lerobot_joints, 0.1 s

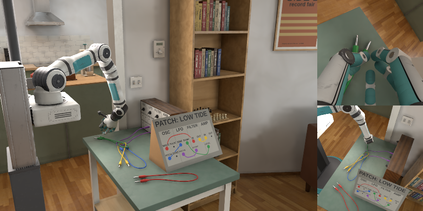R joints -28 67 95 -103 -47 134, 434 404 78, -29 66 -70, 96 18 -23, 22, tips 0 -14 147, 15 -5 147, 10 13 147, -15 22 147, -25 -8 147. Torso joints 795. Base. Camera -113 -1311 735, 48 83 -27, 86 -50 -1
{"j1.pos": -28.1, "j2.pos": 66.9, "j3.pos": 94.7, "j4.pos": -103.1, "j5.pos": -47.3, "j6.pos": 133.8, "grip.pos": 14, "thumb_x.pos": 0.0, "thumb_y.pos": -13.9, "thumb_z.pos": 146.8, "index_x.pos": 15.3, "index_y.pos": -5.1, "index_z.pos": 146.7, "middle_x.pos": 9.6, "middle_y.pos": 12.9, "middle_z.pos": 146.9, "ring_x.pos": -15.1, "ring_y.pos": 21.6, "ring_z.pos": 146.7, "little_x.pos": -25.0, "little_y.pos": -8.2, "little_z.pos": 147.0, "t1.pos": 795.5, "forward.pos": 0.0, "left.pos": 0.0, "turn_left.pos": 0.0}

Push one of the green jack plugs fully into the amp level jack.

{"j1.pos": -32.3, "j2.pos": 69.4, "j3.pos": 92.4, "j4.pos": -98.3, "j5.pos": -45.6, "j6.pos": 133.4, "grip.pos": 13, "thumb_x.pos": 0.0, "thumb_y.pos": -13.8, "thumb_z.pos": 146.8, "index_x.pos": 14.8, "index_y.pos": -5.3, "index_z.pos": 146.9, "middle_x.pos": 9.6, "middle_y.pos": 13.2, "middle_z.pos": 146.4, "ring_x.pos": -15.0, "ring_y.pos": 21.3, "ring_z.pos": 146.6, "little_x.pos": -25.0, "little_y.pos": -8.3, "little_z.pos": 147.1, "t1.pos": 795.5, "forward.pos": -0.1, "left.pos": 0.0, "turn_left.pos": 0.0}
